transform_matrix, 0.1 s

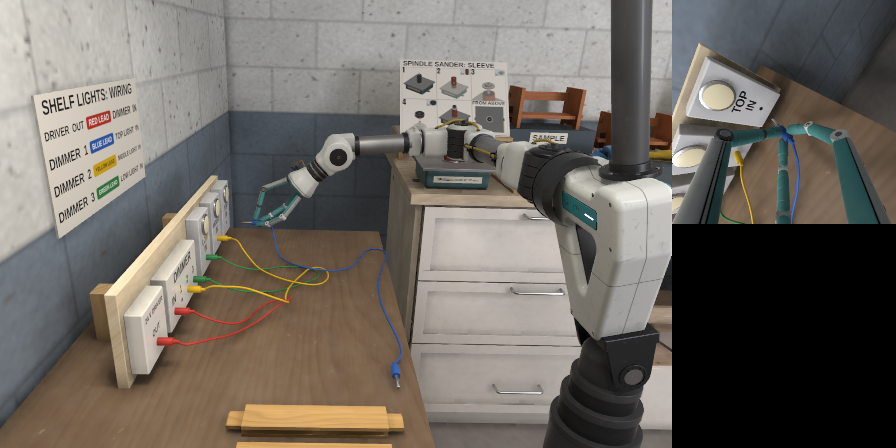R 731 -533 58, 74 0 -67, -67 -1 -74, 10, tips 0 -10 198, 11 4 199, -11 5 199. Base. Camera 542 757 529, -2 -94 -35, -100 1 3
matrix: 0.006 -0.671 0.742 0.731 -1.000 -0.005 0.004 -0.533 0.001 -0.742 -0.671 0.058; gripper: 0.010; thumb: 0.000 -0.010 0.198; index: 0.011 0.004 0.199; middle: -0.011 0.005 0.199
base: 0.000 0.000 0.000

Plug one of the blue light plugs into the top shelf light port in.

matrix: 0.005 -0.670 0.742 0.732 -1.000 -0.005 0.002 -0.533 0.002 -0.742 -0.670 0.056; gripper: 0.000; thumb: 0.000 -0.009 0.197; index: 0.005 0.003 0.197; middle: -0.004 0.004 0.197
